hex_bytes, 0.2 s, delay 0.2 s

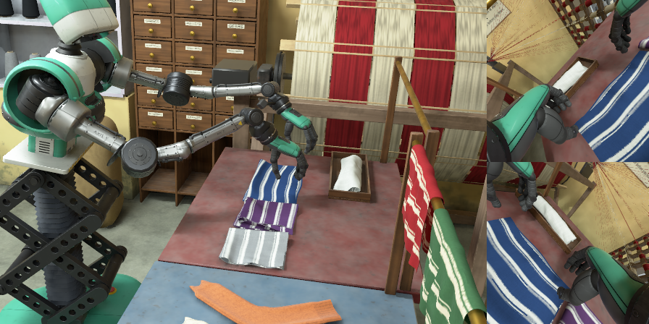R 152 636 1432, 7 100 1, 99 -7 13, 40, tips 15 19 124, 21 74 125, 4 74 125, -12 75 122, -27 77 110. L 208 633 1642, 10 99 -6, -87 11 48, 40, tips 15 -19 124, 21 -74 125, 4 -74 125, -12 -75 122, -28 -77 109. Base. Camera 1513, 1 39 92, 100 -3 0

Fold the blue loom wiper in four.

8C37607DB81C8056EB96880080080080080080080080080080080080080080080084D8437BD7FD8178E8943800800800800800800800800800800800800800800800800800800
